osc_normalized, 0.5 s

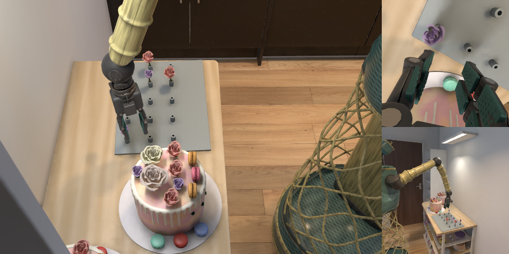R 698 -458 120, 1 17 -99, -96 29 4, 44. Camera 1009 277 1169, -34 -49 -80, -82 58 0

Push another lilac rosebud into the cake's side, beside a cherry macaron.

[0.085, -0.356, 0.036, -0.010, 0.038, 0.000, 0.21]
